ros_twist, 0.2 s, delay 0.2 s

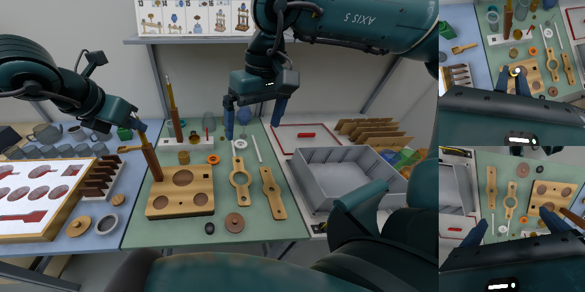R 353 -222 1055, 0 0 -100, 0 100 0, 110. L 494 21 1034, 41 -42 -81, -71 -71 0, 15. Base. Head -23 42. Camera 106 -33 1271, 68 -29 -67, -39 -92 0

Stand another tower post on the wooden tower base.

right_twist: {linear: {x: 0.000, y: 0.000, z: 0.000}, angular: {x: 0.00, y: 0.00, z: 0.00}}
right_gripper: {position: 0.110}
left_twist: {linear: {x: 0.000, y: 0.000, z: 0.000}, angular: {x: 0.00, y: 0.00, z: 0.00}}
left_gripper: {position: 0.040}
cmd_vel: {linear: {x: 0.000, y: 0.000}, angular: {z: 0.00}}
head: {pan: 0.00, tilt: 0.00}
